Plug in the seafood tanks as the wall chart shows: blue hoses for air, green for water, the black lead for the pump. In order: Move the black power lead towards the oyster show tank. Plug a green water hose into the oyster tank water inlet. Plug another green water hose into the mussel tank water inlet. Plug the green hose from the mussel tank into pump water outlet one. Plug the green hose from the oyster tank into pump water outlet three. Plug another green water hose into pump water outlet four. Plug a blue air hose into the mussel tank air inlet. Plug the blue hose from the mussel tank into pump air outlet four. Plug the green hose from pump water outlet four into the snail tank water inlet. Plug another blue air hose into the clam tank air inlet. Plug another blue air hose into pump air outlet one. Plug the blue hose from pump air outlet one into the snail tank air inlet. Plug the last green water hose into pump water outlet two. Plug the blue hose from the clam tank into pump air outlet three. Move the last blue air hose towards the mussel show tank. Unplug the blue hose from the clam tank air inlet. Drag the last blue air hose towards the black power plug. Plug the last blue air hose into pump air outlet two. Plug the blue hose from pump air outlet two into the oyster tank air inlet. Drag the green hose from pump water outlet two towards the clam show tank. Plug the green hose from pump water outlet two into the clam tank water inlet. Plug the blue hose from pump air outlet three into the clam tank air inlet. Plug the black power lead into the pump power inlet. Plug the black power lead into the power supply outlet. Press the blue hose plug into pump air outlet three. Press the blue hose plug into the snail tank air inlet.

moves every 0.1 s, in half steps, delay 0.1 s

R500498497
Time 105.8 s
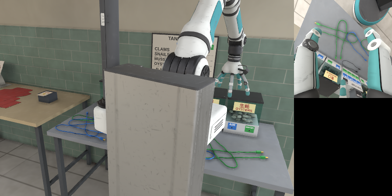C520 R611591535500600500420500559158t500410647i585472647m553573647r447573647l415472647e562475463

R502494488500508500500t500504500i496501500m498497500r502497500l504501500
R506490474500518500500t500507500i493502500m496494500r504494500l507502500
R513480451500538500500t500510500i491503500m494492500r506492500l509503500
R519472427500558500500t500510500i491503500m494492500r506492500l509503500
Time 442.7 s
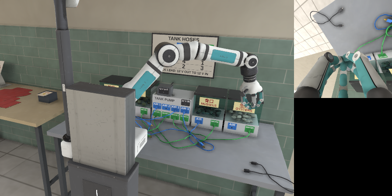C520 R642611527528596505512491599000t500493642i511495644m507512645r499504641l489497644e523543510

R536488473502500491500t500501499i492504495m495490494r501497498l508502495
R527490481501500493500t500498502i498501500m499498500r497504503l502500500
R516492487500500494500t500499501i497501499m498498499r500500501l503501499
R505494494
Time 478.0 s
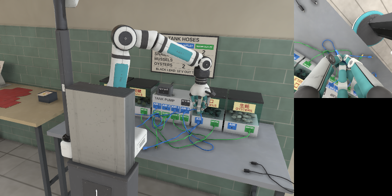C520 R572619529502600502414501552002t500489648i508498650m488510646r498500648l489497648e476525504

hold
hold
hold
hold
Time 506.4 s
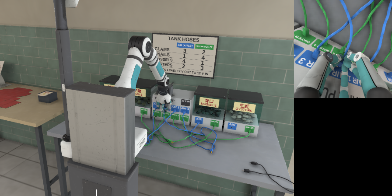C520 R537662635512594532430485569007t500488646i513499645m505506642r497514645l487490646e493540545

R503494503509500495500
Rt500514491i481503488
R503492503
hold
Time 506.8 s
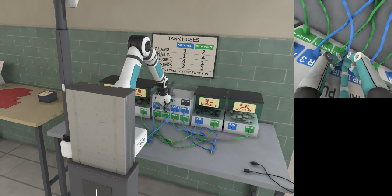C520 R537662635514592536429484569006t500488645i513499645m505506642r497514646l488490646e492539543

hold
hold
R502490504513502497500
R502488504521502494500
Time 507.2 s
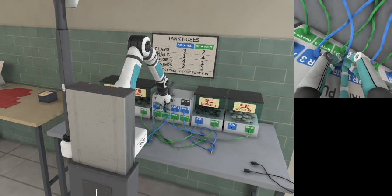C520 R537662635514592536429484569006t500488645i513499645m505506642r497514646l488491646e492539543

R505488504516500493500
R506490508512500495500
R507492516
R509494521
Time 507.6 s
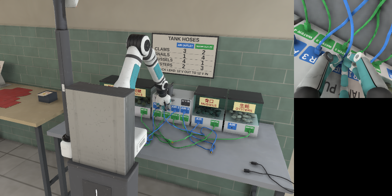C520 R537661636517588545429479567006t500488645i513499644m506505643r498513645l489491645e491537541

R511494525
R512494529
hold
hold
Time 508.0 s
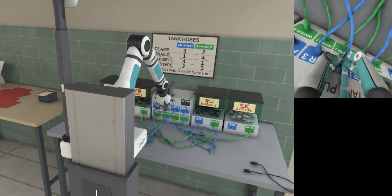C520 R537661637517588544429479567006t500488645i514498645m507505642r499512645l489491645e492538542

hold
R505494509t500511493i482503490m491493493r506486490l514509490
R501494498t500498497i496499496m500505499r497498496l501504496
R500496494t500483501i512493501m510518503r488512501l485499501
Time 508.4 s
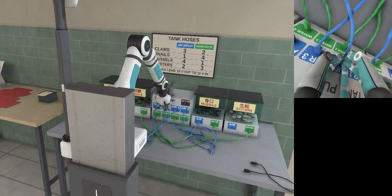C520 R537661636517588545429479567006t500488645i514498645m507505642r498512645l489491645e492538542

R498496493t500479502i518492502m513522505r484516502l480497502
R496494486t500481503i518491502r486513503l482498503
R494490479500500500500t500491501i515492502
R494484479495498503500t500498500i506497501r494504501
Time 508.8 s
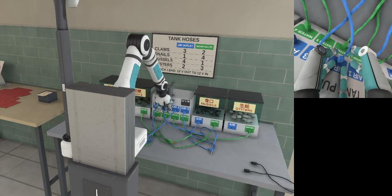C520 R537660635518587546429479567047t500467647i531490646m518525646r483526646l471490646e491537541

R493480481488498505500i499500500r498502500
R495468481481500507500m501501500r499501500
R498460477475500508500
R504460480478500508500i499501500
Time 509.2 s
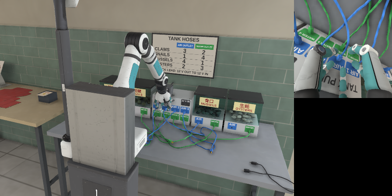C520 R535655630513592537429483569052t500466647i533489647m520527647r480528647l468490647e489535537

R504468485484500507500
R502482491489500504500
R501494496
hold
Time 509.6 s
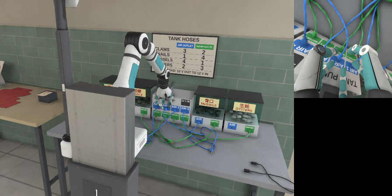C520 R536650628510596526430488570052t500466647i533489647m520528647r480528647l468490647e489534536

hold
R503506503506518505500t500504500i496501500m498497500r502497500l504501500
R504514508512538510500t500505500i495502500m497496500r503496500
R505522512517560514500r503496500
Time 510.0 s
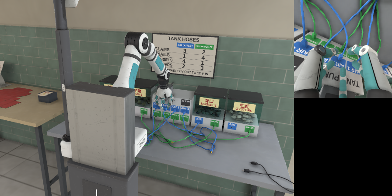C520 R536651628510595528437484576049t500468647i531490647m519527647r481527647l470490647e489534536

R508528515523574519500t500505498i493502498m496494498r504495498l507502498
R510532516525576523500t500501500i499500500m499499500r501499500l501500500
R508532515523570522500
R505528512518548515500
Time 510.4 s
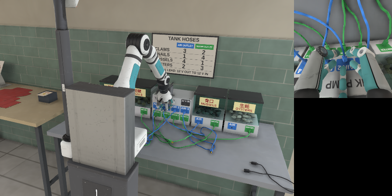C520 R538658633513592537487465593040t500472646i526491646m516522646r484523646l474492646e491536539

R504524508512524507500t500499500
R505518507506510502500
R505514504t500502500i498501500m499498500r500500501l502501500
R503506503t500506500i495502500m497495500r502498501l505502500
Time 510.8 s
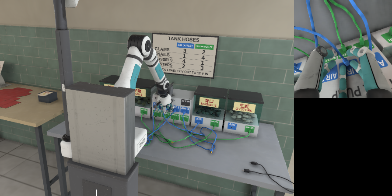C520 R539663634516590541506458590039t500471647i527491647m517523647r485520645l473491647e492538542

Rt500509500i491503500m495493500r503497501l508503500
Rt500511500i490503500m499500500r505495501l510503500
Rt500511500i489504500m500501499r506493501l511503500
Rt500503499i495501498m494494497r503497498l504501498
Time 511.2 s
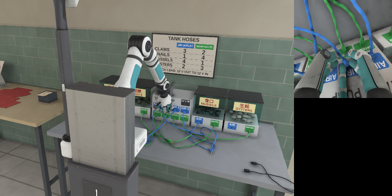C520 R539663635516590541506457590028t500480647i520494647m515520648r487517647l480494647e493539543

Rt500507496i489504494m488485494r508490494l511504494
Rt500513492i481506488m482477488r514484487l517506489
R500500497t500514492i480507487m482477486r515483487l518506489
Rt500513493i480507487m481478485r516485487l514505491
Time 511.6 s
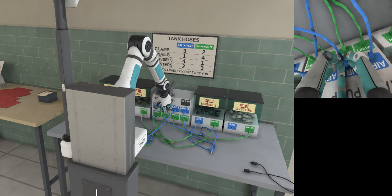C520 R539663635516590541506458590014t500488644i513497645m513513646r488509645l493498642e493538543

hold
hold
R500496503503500500500
R499494507504500498500
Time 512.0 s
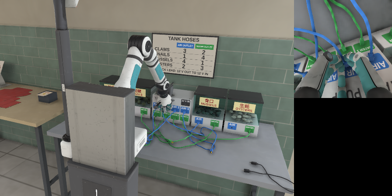C520 R539663635516590541506458590012t500489644i512497645m513511646r489508645l493497642e493539543

R502494510
R504496514
R506496515
R507496516i480506487
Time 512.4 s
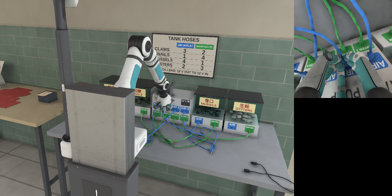C520 R539663636516589542505457590011t500488645i512496645m513510646r489507644l493496642e493539543

R507496519
R509496523
Rt500513492
hold
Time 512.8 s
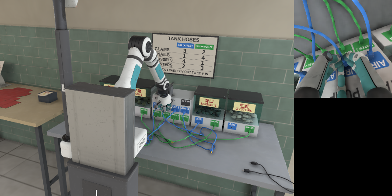C520 R539663637516589542506457590011t500487645i512495645m513509646r489505644l493495642e493540544

hold
R503496505t500512493i482506488m485486487r512489489l511507492
R501496498t500501497i494503494m493496493r505499495l499503498
R501496496t500486501i511497500m503510499r495513501l483497503
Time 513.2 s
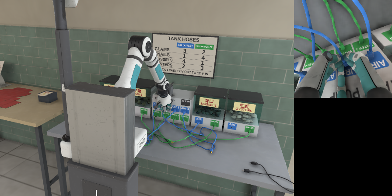C520 R539663637516589543505456590012t500487645i512495645m513509646r488506644l493496642e493539544

R498496493t500479502i519494502m508517501r490519502l475494505
R497492487t500479503i521493503m508517502r489521503
R496488486t500488501i513496502m505513502r490521503
R496482486495498503500t500497500i505499500m501505500r493519502
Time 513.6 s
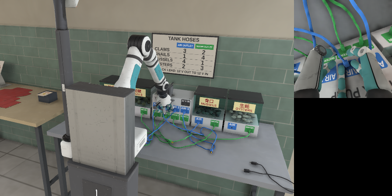C520 R538663635517589543506456589041t500468647i528491646m519523646r482517645l473491646e492538543

R494476485489500504500m500501500r495517502
R493466484484500507500r497514501
R489458483479498509500t500501500
R489458485481498507500r500506501
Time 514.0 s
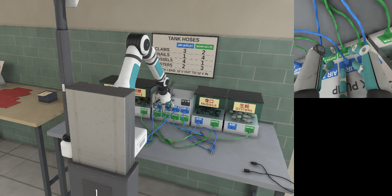C520 R536658631513593535507464593058t500465647i532490646m520528647r477534646l468490647e491536540

R491468489485500506500r501498501
R495480493490500502500r503492500
Rr503491500
hold
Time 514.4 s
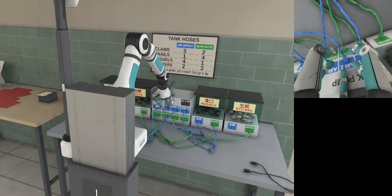C520 R535652630510596526508473596056t500466647i532490646m520528647r478533647l468490647e489535538

Rr501496500
hold
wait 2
R501500498
hold
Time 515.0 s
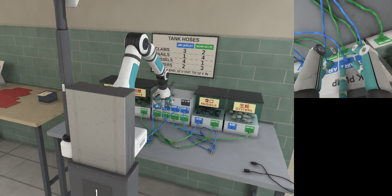C520 R535652630510596526508473596053t500466647i532490646m520528647r480527647l468490647e489535538

hold
hold
R510498485502512504500
R524500471501528508500
R542502449501548514500
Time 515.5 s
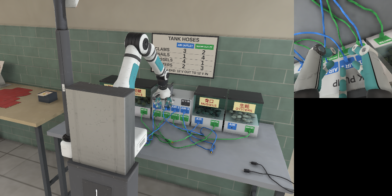C520 R535653629510596526511473596053t500466647i532490646m520528647r480527647l468490647e489535538

R559504432500566518500
R568504422500578521500
R571504416500584521500
R573504415499584520500
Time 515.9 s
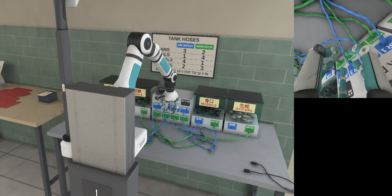C520 R545653617508597523549476584053t500466647i533490646m520528647r480527647l468490647e493534533

R573504415497584519500
R573506415496586517500
R573504415496586517500
R572504417497586516500
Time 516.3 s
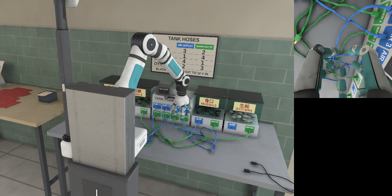C520 R563655597506598517595489528053t500466647i533490646m520528647r480527647l468490647e499534529

R571506416496586515500
R571506416494586513500
R572506417494586510500
R569512417492586509500
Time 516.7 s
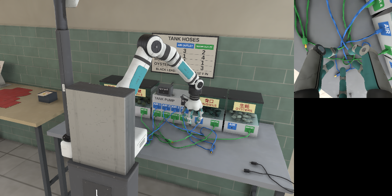C520 R579656578503599511593501464053t500466647i533490646m520528647r480527647l468490647e506536525

R565520422494586508500
R559536429492586506500
R553552437493584505500
R545564446495578503500
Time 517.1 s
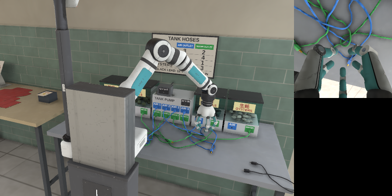C520 R593662561501600505552504414053t500466647i533490646m520528647r480527647l468490647e516541523

R539564454496570502500
R528548466497554500500
R516530477498536499500
R505512488498516499500
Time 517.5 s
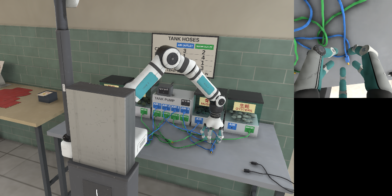C520 R602675551499600501502501400053t500466647i533490646m520528647r480527647l468490647e527549523

R501502496498504499500
hold
hold
hold
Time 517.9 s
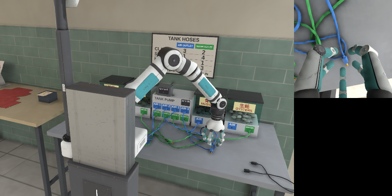C520 R603677550500600500494500400053t500466647i533490646m520528647r480527647l468490647e528550523

hold
R496496499
hold
hold
R497498500
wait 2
R492504485500498500500t500503500i497501500m498497500r502498500l503501500
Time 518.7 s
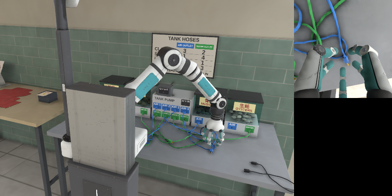C520 R603677550500600500495500400053t500466647i533490646m520528647r480527647l468490647e528550523

R485510472t500504499i495501499m497495499r504495498l506502498
R476518454500496500500t500501500i499500500m499499500r502499500l502501500
R472524446500494500500t500502499i497501499m498498499r502497499l504501499
R476530454500494500500t500500501i500500501m500500501r500501500l499499500
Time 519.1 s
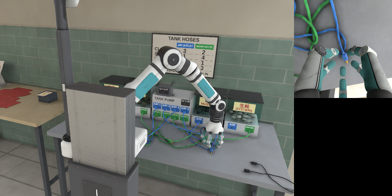C520 R600679544500600500496500400045t500469646i529490646m518525646r482524646l472491646e527549520

R485532472
R490528487498498499500
R495518496t500498500i502499500m501501500r498502501l497499501
R501508508
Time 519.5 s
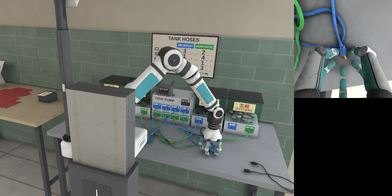C520 R596686537500600500499500400046t500469647i530490647m518525647r482525646l471490646e529549518

R504502517m501502500
R505502525
R508500530m501501500
R509500533
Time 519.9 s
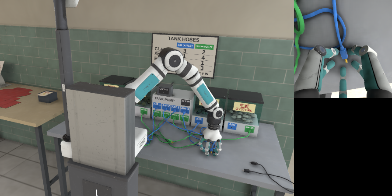C520 R597687539500600500499500400049t500468647i531490647m519526647r481527647l470490647e530551520

R508502530t500498500m501500500l498499500
R505502525
R503500518
hold
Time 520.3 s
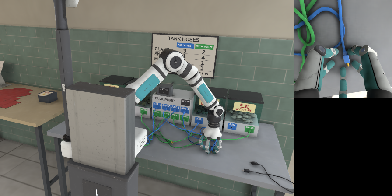C520 R599687546500600499499499400050t500467647i531490647m519527647r481527647l468490647e531553523

hold
Rr500500499
hold
R500500503
